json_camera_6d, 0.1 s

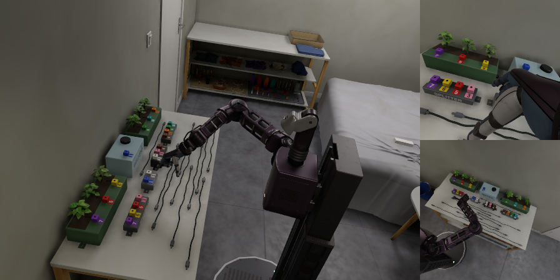R -187 139 1371, -23 96 13, -95 -25 17, 61, tips 13 -11 103, 13 89 104, 5 37 62, -8 33 56, -18 32 50. Base. Camera 1075, 12 -82 -57
{"arm": {"position": [-0.187, 0.139, 1.371], "rotation": [-0.196, 0.088, -0.977, -0.953, -0.251, 0.169], "gripper": 0.061, "thumb": [0.013, -0.011, 0.103], "index": [0.013, 0.089, 0.104], "middle": [0.005, 0.037, 0.062], "ring": [-0.008, 0.033, 0.056], "little": [-0.018, 0.032, 0.050]}, "base": [0.000, 0.000, 0.000]}

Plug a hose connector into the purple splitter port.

{"arm": {"position": [-0.188, 0.141, 1.368], "rotation": [-0.196, 0.092, -0.976, -0.953, -0.251, 0.168], "gripper": 0.061, "thumb": [0.013, -0.010, 0.103], "index": [0.013, 0.089, 0.104], "middle": [0.005, 0.036, 0.063], "ring": [-0.008, 0.034, 0.056], "little": [-0.017, 0.032, 0.050]}, "base": [-0.009, 0.021, 0.077]}
